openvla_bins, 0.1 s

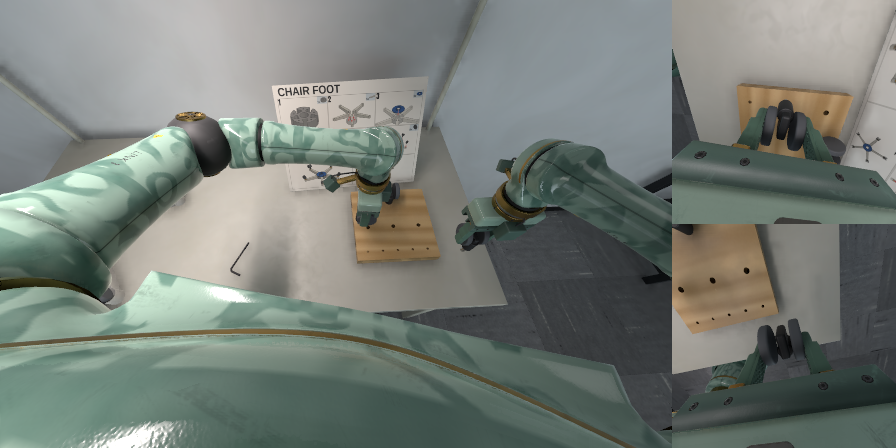R 300 29 490, 0 49 87, 100 -4 2, 46. L 73 -28 574, 0 48 88, 9 -87 48, 46. Base. Camera 617, 0 -46 -89

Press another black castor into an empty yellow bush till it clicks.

128 128 128 128 128 128 84 126 129 127 128 147 163 84 128 128 128
